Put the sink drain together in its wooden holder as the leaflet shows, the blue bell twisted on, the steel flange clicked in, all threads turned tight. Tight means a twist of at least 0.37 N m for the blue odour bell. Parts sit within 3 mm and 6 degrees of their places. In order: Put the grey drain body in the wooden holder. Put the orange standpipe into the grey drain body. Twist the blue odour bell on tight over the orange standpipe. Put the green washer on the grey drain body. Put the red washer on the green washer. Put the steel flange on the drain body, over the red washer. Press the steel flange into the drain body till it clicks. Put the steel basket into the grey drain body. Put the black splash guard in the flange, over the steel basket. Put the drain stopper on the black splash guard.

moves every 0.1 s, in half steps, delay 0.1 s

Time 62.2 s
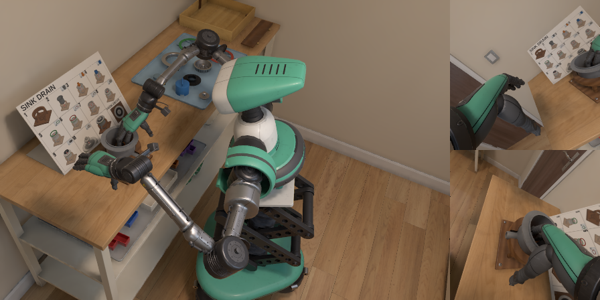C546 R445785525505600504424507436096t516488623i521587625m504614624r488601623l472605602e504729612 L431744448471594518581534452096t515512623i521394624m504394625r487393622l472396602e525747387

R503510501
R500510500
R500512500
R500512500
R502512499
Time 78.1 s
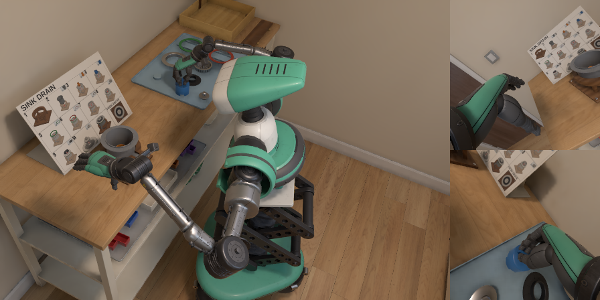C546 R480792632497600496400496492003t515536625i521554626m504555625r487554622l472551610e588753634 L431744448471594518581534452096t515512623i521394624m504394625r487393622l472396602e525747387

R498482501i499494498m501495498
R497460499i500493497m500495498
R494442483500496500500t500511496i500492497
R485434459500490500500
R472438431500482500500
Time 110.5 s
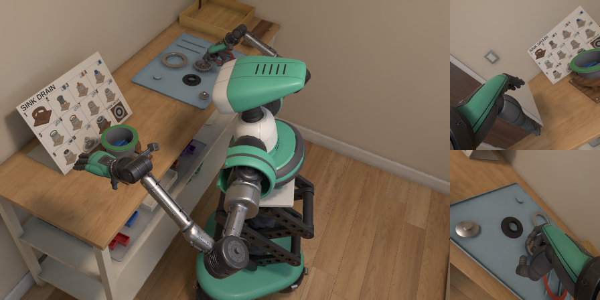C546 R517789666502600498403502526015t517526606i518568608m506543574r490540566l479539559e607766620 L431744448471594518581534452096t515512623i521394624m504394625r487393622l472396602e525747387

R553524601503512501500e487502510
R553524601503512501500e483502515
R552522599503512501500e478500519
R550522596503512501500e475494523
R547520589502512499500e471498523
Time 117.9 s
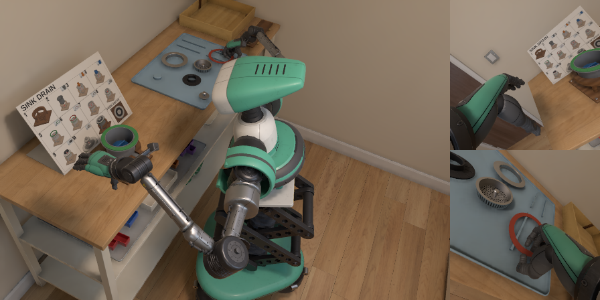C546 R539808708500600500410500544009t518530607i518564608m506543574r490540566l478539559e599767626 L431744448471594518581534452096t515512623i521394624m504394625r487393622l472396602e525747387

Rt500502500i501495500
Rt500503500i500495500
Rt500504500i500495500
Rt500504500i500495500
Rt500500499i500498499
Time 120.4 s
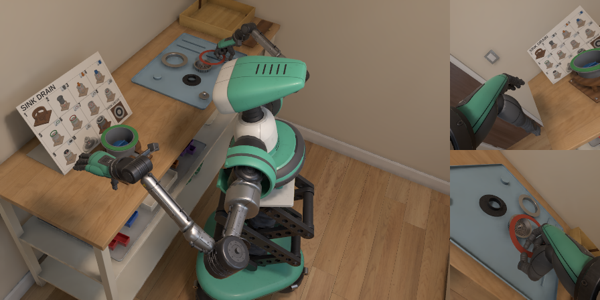C546 R526793682501600501404500528003t518533607i518557609m507545563r490542556l478541551e606767621 L431744448471594517581534452096t515512623i521394624m504394625r487393622l472396602e525747387

R448478401498480501500e501504497
R448478401498482501500e496504502
R446478401498482501500e493498508
R449478402497482499500e488494512
R449478402497480499500e482496518
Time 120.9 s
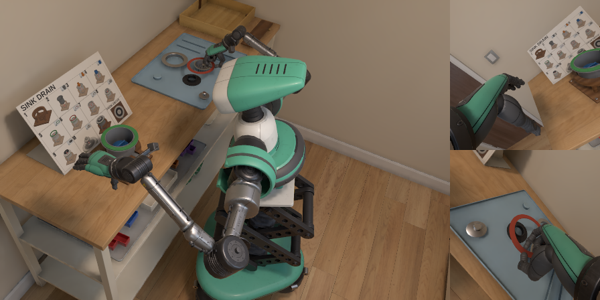C546 R513787657501600502401500512003t518533607i518557609m507545563r490542556l478541551e607766620 L431744448471594518581534452096t515512623i521394624m504394625r487393622l472396602e525747387

R447476403498480501500e479490521
R447480403498482501500e474488525
R447478403498482501500e465488530
R445478402498482501500
R445476402498482501500
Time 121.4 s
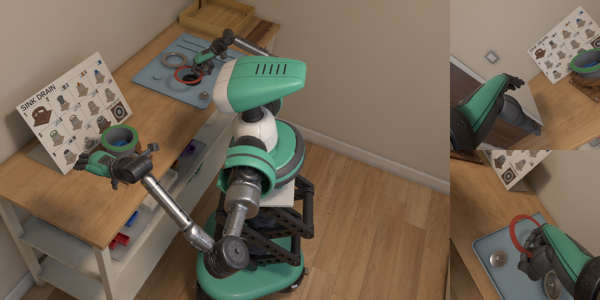C546 R500782632501600501400501495003t518533607i518557609m507545563r490542556l478541551e600764626 L431744448471594518581534452096t515512623i521394624m504394625r487393622l472396602e525747387

R447480403500482500500t500504498i502493496r500501499l500500499
R447478403500482500500
R445478404498482501500
R445478402498482501500
R444478405498482501500
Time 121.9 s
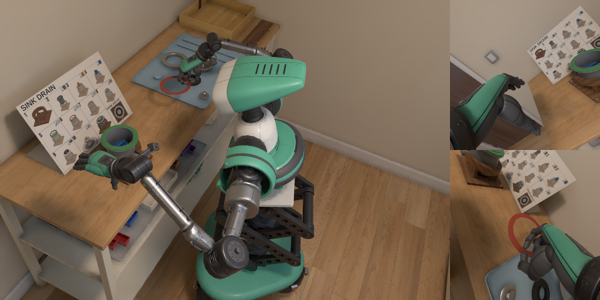C546 R486776608501600501402501480003t518533607i520557609m507545563r490543555l478542551e585756635 L431744448471594518581534452096t515512623i521394624m504394625r487393622l472396602e525747387

R445478404500482500500
R445480404498482501500
R445480402499482503500
R445478404499482503500e391460499
R445478404500482500500e392454487 Le502498499
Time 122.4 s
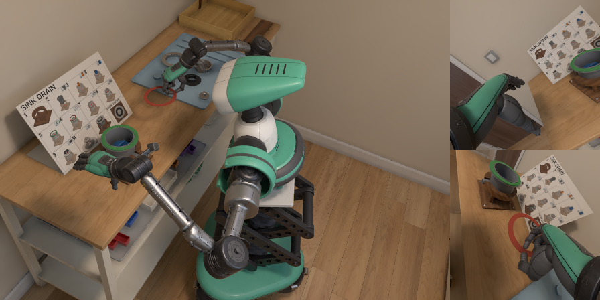C546 R472771583501600501407501464003t518533607i520557609m507545563r490543555l478542551e559746641 L431744448471594517581534452096t515512623i521394624m504394625r487393622l472396602e525747387

R445482404500482500500e395454479
R445488402499482503500e399460470
R443492403499482503500
R443494403498482501500
R443498403498480501500
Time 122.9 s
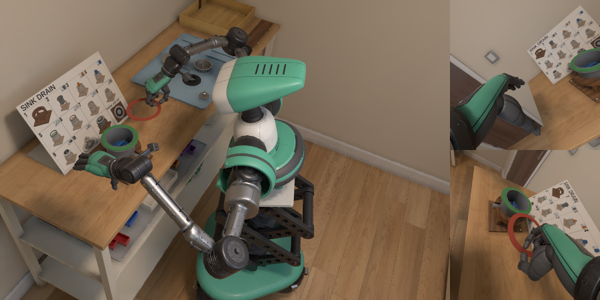C546 R458767558501600501414501450003t518533607i520557609m507545563r490543555l478542551e532736634 L431744448471594517581534452096t515512623i521394624m504394625r487393622l472396602e525747387

R443500403498480501500
R445502409499482503500e420484439
R450504418499484503500e431488440
R463512436499490503500e451494453
R478520458
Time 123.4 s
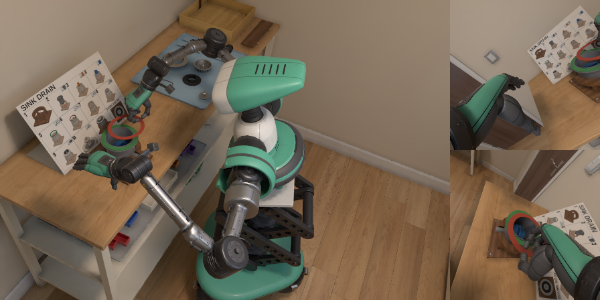C546 R445767535501600501423501436003t518533607i520557609m507545563r490543555l478542551e510731619 L431744448471594518581534452096t515512623i521394624m504394625r487393622l472396602e525747387

R489514481
hold
hold
hold
hold
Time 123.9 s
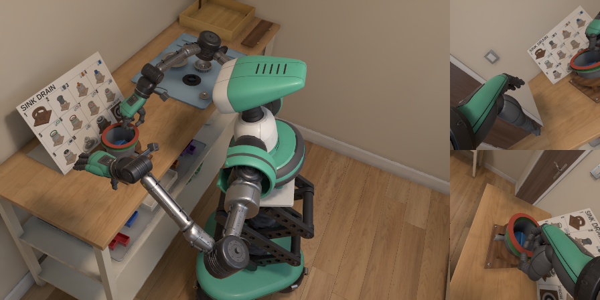C546 R441770529500600500424501435003t518533607i520557609m507545563r490543555l478542551e505732615 L431744448471594518581534452096t515512623i521394624m504394625r487393622l472396602e525746386

R494504501505498502500
R490510502508498503500
R490512502
R496510502503500501500
R501508502501500502500
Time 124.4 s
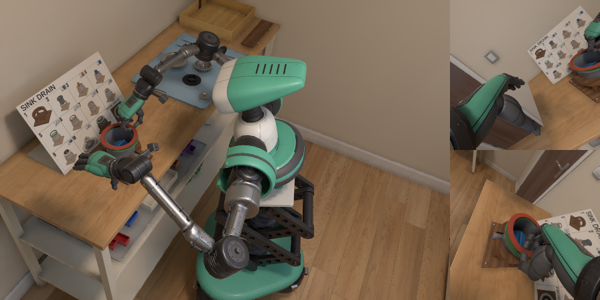C546 R440772529499600504424502434003t518533607i520557609m507545563r490543555l478542551e504732614 L431744448471594518581534452096t515512623i521394624m504394625r487393622l472396602e525746386

R504506503499500503500
R504504503497500504500
R503502501497500504500
R503502501t501504498i500493495
hold
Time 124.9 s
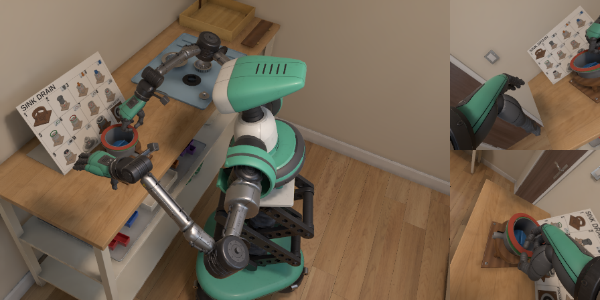C546 R440773530497600503425499434003t518533607i520557609m507545563r490543555l478542551e505733615 L431744448471594518581534452096t515512623i521394624m504394625r487393622l472396602e525746386

hold
hold
Rt501502499i501497498
Rt500500499i500500501
Rt500499500i500501501
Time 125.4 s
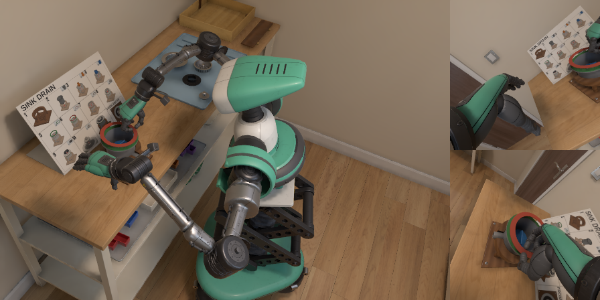C546 R440773530497600503424499434003t518533608i519556608m507545563r490543555l478542551e505733615 L431744448471594518581534452096t515512623i521394624m504394625r487393622l472396602e525746386

Rt500498500i500502500
Rt500496500i499506499m500499502r500499501l500499501
Ri499507499m500499506r500497503l501497503
Rt499500499r500499505l500499504
Ri500502500m500500506r500499504l501499503
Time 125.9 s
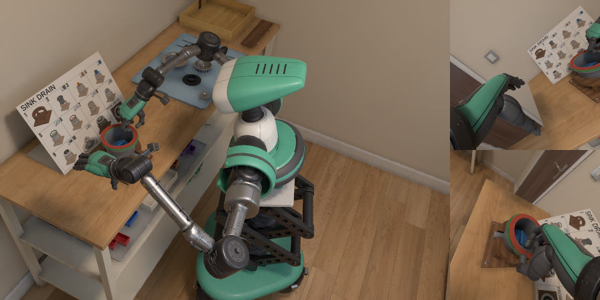C546 R440773530497600503424499434010t518529607i518563608m507544566r490541557l478539552e505733615 L431744448471594518581534452096t515512623i521394624m504394625r487393622l472396602e525746386

R500494500m500500506r500500507l501500505
R500486500r500499505
R500476500r500500504l501500504
R502472499m500500501r500500502
R502476499
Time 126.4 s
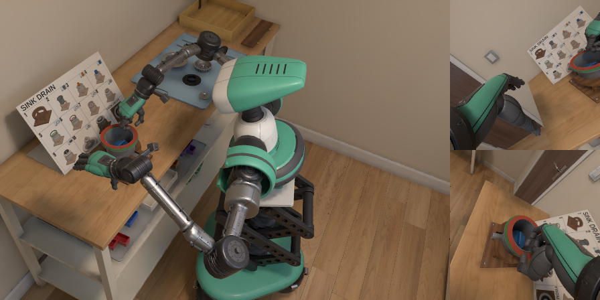C546 R440770530497600503424499435008t517530606i518564608m507544573r490540565l479539559e505732615 L431744448471594518581534452096t515512623i521394624m504394625r487393622l472396602e525746387

R500486500
Rm500500501
hold
hold
R502480499
R502462499
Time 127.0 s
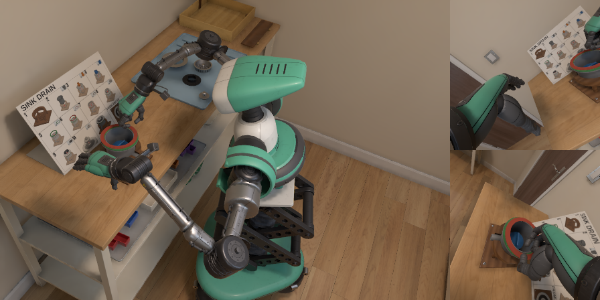C546 R440768530497600503425499434008t517531606i518564608m507544574r490540566l479539559e505731615 L431744448471594518581534452096t515512623i521394624m504394625r487393622l472396602e525746387

R500454500
R500460500e502480495
R500476500 Le498502501
R500488500
hold
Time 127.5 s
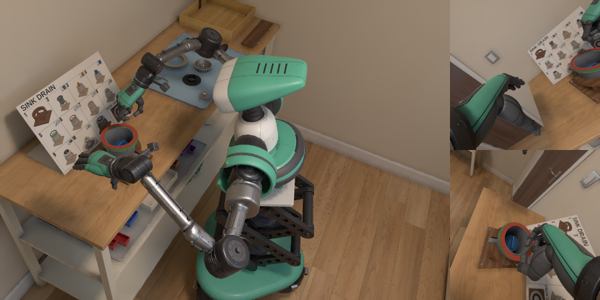C546 R440759530496600503425499434008t517531606i518564608m507544574r490540566l479539559e506727614 L431744448471594518581534452096t515512623i521394624m504394625r487393622l472396602e526746386

hold
hold
Rt504501501i499503502m499500501
Rt524513502i498519509m499499515r500499505l500500501
Rt542531495i500549507m497529545r498509534l500499513
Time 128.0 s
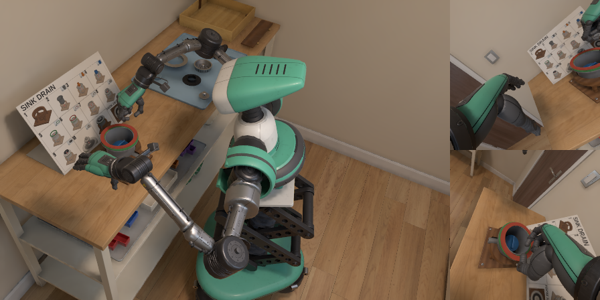C546 R440759530497600503425499434008t520531607i517566610m506543575r490540566l479539559e505728614 L431744448471594518581534452096t515512623i521394624m504394625r487393622l472396602e525747387

Rt543547482i507568491m497582544r494551554l492520540
Rt522554470i509554484m499602514r493595531l481562538
Rt499545471i509530482m501576486r493589501l480579513
Rt486529481r499551482l488559490
Rt491512492i502502497m501506495l497522488
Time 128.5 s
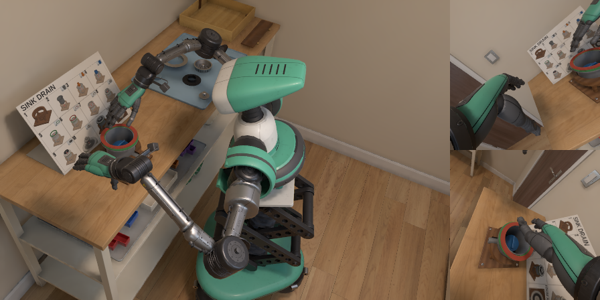C546 R440759530497600503425499434031t564596578i525640601m504645611r482632609l460606599e505728614 L431744448471594518581534452096t515512623i521394624m504394625r487393622l472396602e525747387

Rt495500502i502493507m500476514r502494504l501503497
Rt495489512i502484514m500420512r503446517l503477512
Rt486482517i503478517m501397472r506406490l513436505
Rt479480516i501477514m501424444r506414450l517424473
Rt481486508m501471449r504454443l513449451
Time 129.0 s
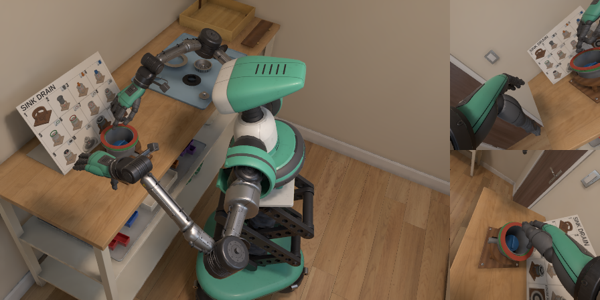C546 R440759530497600503425499434000t547589590i529622615m505550605r488560611l469570604e505728614 L431744448471594518581534452096t515512623i521394624m504394625r487393622l472396602e525747387

Rt490493503i500492504l507483462
Rt497498499i500497502m500500493r501500491l503500486
Rt500498500m500501495r500501494l501501495
R495502509499500498500r500502496l500501496
R488506526500500496500r500500498l500500498e503502507
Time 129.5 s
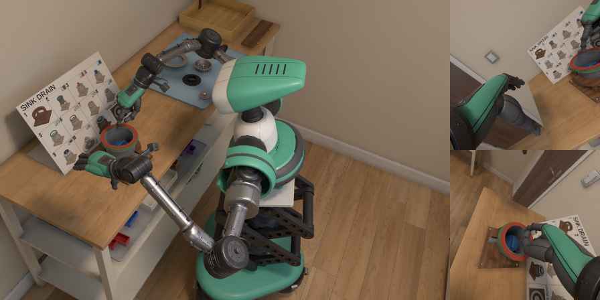C546 R440759530497600503425499434000t533579594i529610621m505540565r490537561l479537556e505728614 L431744448471594518581534452096t515512623i521394624m504394625r487393622l472396602e525747387

R479512543503500492500r500501499l500500499e504504509
R470514554503500492500
R469518557503500492500
R468514558503500492500
R471518556505500491500
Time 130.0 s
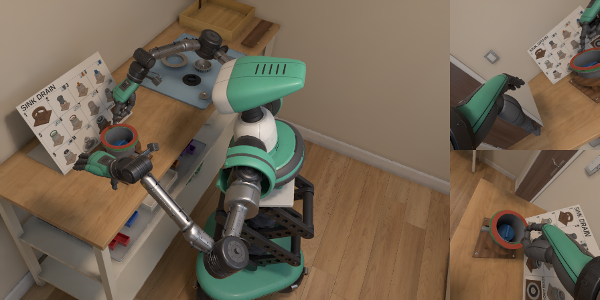C546 R434763541503600505425505434000t533578594i529610621m505540564r490538559l478537554e506730616 L431744448471594518581534452096t515512623i521394624m504394625r487393622l472396602e525747387

R475526550503502492500
R481534535502500495500
R491538518501500497500
R498530505
hold
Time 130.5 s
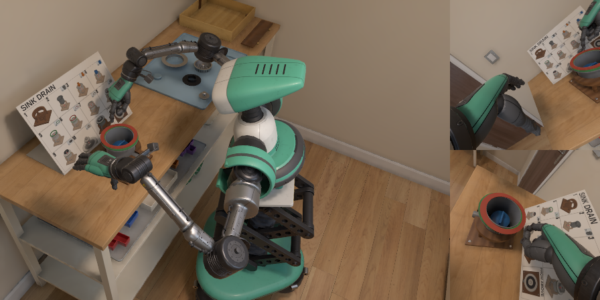C546 R429770551508599506425510435000t533578594i529610621m505540564r490538559l478537554e506735617 L431744448471594518581534452096t515512623i521394624m504394625r487393622l472396602e525747387

hold
hold
hold
R500498496
R501498493
R503498492
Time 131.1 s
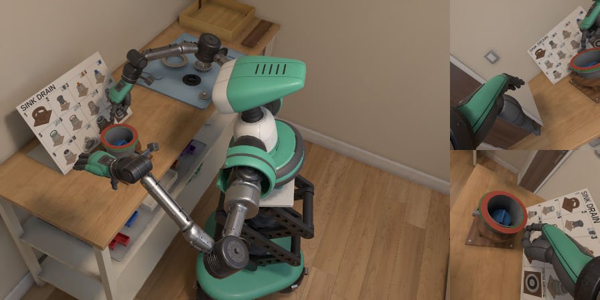C546 R429771550508599506425510435000t533578594i529610621m505540564r490538559l478537554e506735617 L431744448471594518581534452096t515512623i521394624m504394625r487393622l472396602e525747387

R504500494e502492499
R504500494
hold
R505500496
R505500496
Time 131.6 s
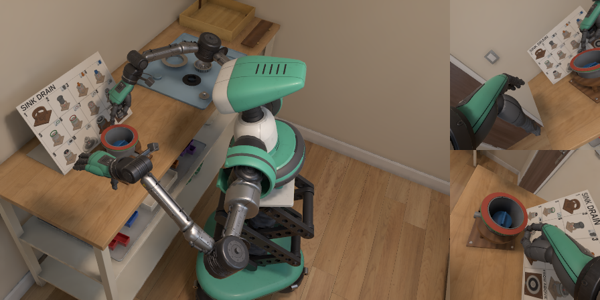C546 R430771549508599506425510435000t533578594i529610621m505540564r490538559l478537554e506734616 L431744448471594518581534452096t515512623i521394624m504394625r487393622l472396602e525747387

hold
hold
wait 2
R499480503
R496464506503498501500
R495452504
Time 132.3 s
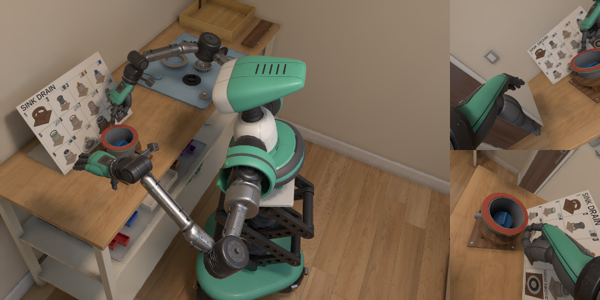C546 R430770549508599507425510435000t533578594i529610621m505540564r490538559l478537554e506734616 L431744448471594518581534452096t515512623i521394624m504394625r487393622l472396602e525747387

R499458503
R500472500
hold
hold
hold
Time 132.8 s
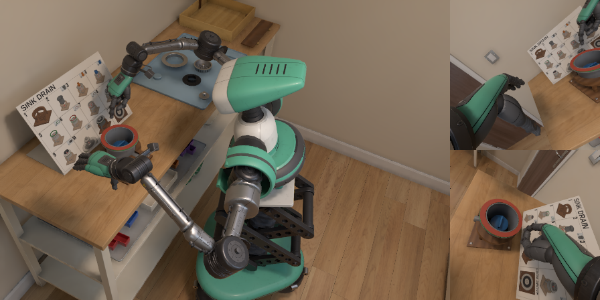C546 R430762549508599508425511434000t533578594i529610621m505540564r490538559l478537554e505731615 L431744448471594518581534452096t515512623i521394624m504394625r487393622l472396602e525747386

Rt499498502i499500500
Rt499484517i496499501m500501501
Rt494457530i491497502m500502505r500500502l500500501
Rt488430528i489496502m501502507r500501505l500501503
Rt485426512i491496501m501501506l501501503
Rt487449500m500502505r500502504l501501504
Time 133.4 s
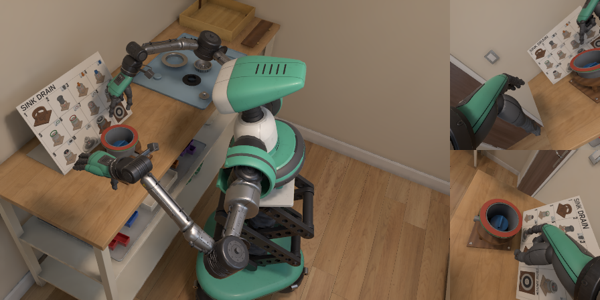C546 R430762549508599508425511434034t525526627i518607623m506542570r491538562l478538556e505731615 L431744448471594518581534452096t515512623i521394624m504394625r487393622l472396602e525747387

Rt493475495m500502504r500502503
Rr500501501
Rt499497499r500500501l500501501
hold
hold
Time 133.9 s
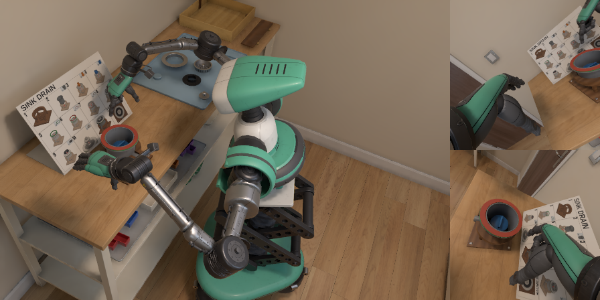C546 R430762549508599508425511434072t515488623i515605623m506544575r491540565l479539560e505731615 L431744448471594518581534452096t515512623i521394624m504394625r487393622l472396602e525747387

hold
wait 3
R509500523500508500500t500504501i499489502
R516500548498516501500t500510501i499483499
R526498578498524501500t500511501i500483495e553500550
R532498595498528501500t500512500i500487488
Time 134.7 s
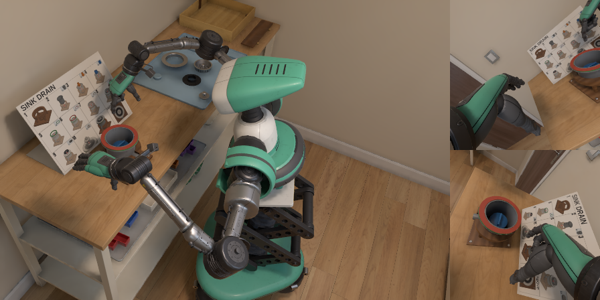C546 R431762553508599507422510438062t515492624i515595625m506544575r491540566l479539560e508732618 L431744448471594518581534452096t515512623i521394624m504394625r487393622l472396602e525747387

R537498606499534503500t500511495i501488485
R537500611499536503500t500512488i501490489
R538502613500536500500t501512483i501497494
R538508613500534500500t501509487i501498499e576518539
R539514610501534502500t500505498i501495499m500500499e580518533
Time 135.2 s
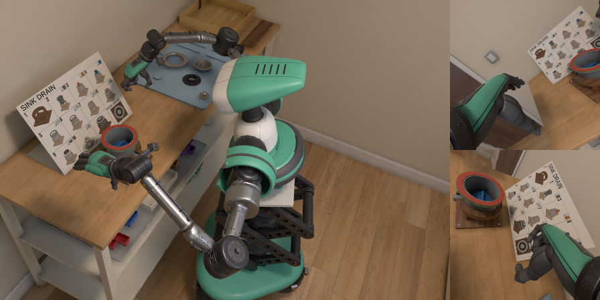C546 R440763579507600503408508463032t516512613i516576608m506544575r491540566l479539560e526735632 L431744448471594518581534452096t515512623i521394624m504394625r487393622l472396602e525747387

R538520608501534502500t500512502i502485495m500500497r499501498l500500498
R538530608501534502500t500502498i499500500m500499500r499500500l500500499
R536534607501534502500t500506495i500496499m500500499r500500499
R536538604501534502500t500496497i499508503m500500502r500500501l500500501
R536538604503532501500t500498499r500500501
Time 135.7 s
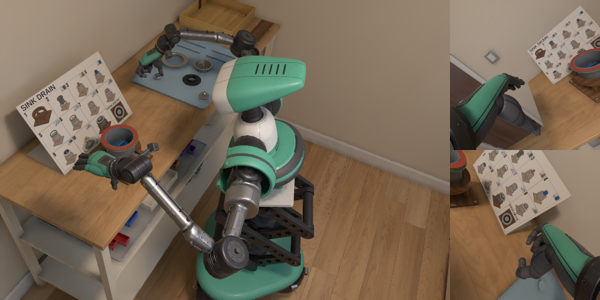C546 R449769607506600501401506492020t516522607i517570606m506543573r490540565l478539559e546742639 L431744448471594518581534452096t515512623i521394624m504394625r487393622l472396602e525747387

R536538604503532501500t500497500m500500501
R536538604503532501500
R536540604501534502500
R536540604501534502500
R536538604501534502500
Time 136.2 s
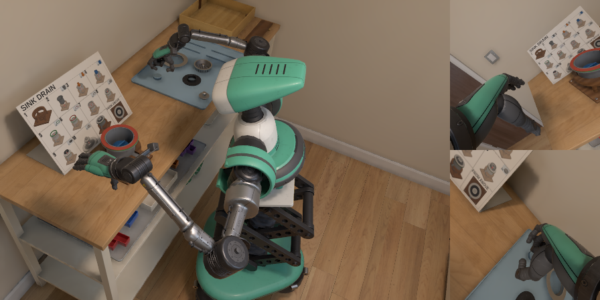C546 R458779633505600500402504520024t516520606i517574608m506544574r490540566l478539560e561748641 L431744448471594518581534452096t515512623i521394624m504394625r487393622l472396602e525747387

R536538604501534502500
R536538604504532503500
R538540604503532501500e527514496
R538540604501534502500e521512497
R536540603501534502500e514512498 Le498502501
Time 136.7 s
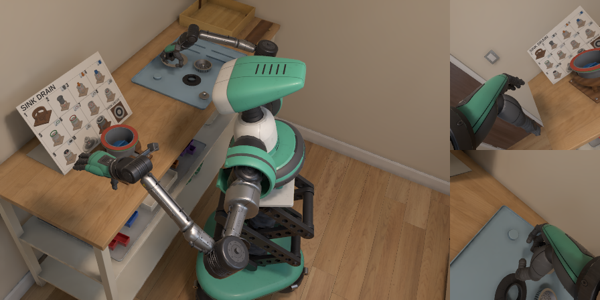C546 R467789660503600499412503548024t516520606i517574608m506544574r490540566l478539560e571751640 L431744448471594518581534452096t515512623i521394624m504394625r487393622l472396602e525747387

R534534599502532504500
R532534591504528503500
R526530574503524501500
R516520552503518501500
R508508527
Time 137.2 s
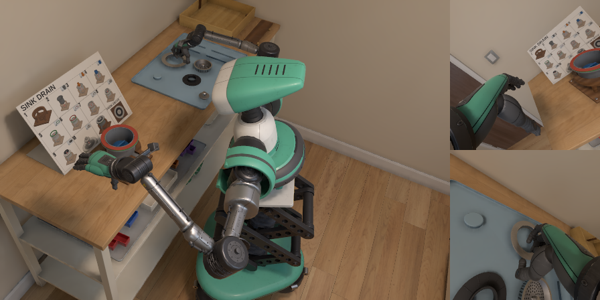C546 R475798684501600499428501569024t516520606i517574608m506544574r490540566l478539560e573753639 L431744448471594518581534452096t515512623i521394624m504394625r487393622l472396602e525747387

R504502509
hold
hold
hold
hold
hold
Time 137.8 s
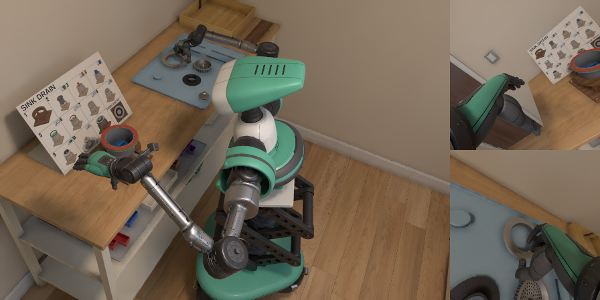C546 R476799687500600500430500572024t516520606i517574608m506544574r490540566l478539560e572753639 L431744448471594518581534452096t515512623i521394624m504394625r487393622l472396602e525747387

R499500498
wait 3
R500510500
R499522498
R500530500
R500530500
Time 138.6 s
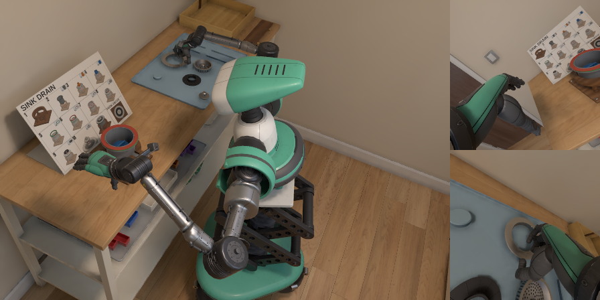C546 R476801687500600500430500572024t516520606i517574608m506544574r490540566l478539560e572753639 L431744448471594518581534452096t515512623i521394624m504394625r487393622l472396602e525747387

R500526500
R502520499
R502510499
hold
hold
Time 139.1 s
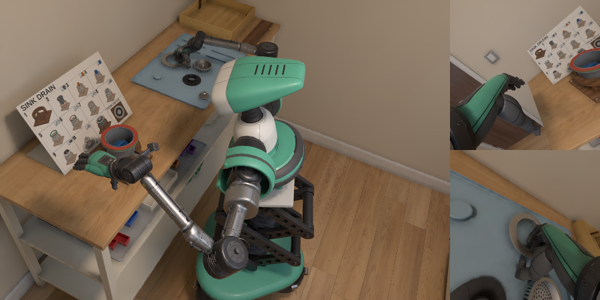C546 R476807687500600500430500572024t516520606i517574608m506544574r490540566l478539560e572753639 L431744448471594518581534452096t515512623i521394624m504394625r487393622l472396602e525747387

Rt500502500i500497500
Rt500504500i500495500
Ri500495500
Rt501504500i501495500
Ri501495500
Rt501502500i501495500
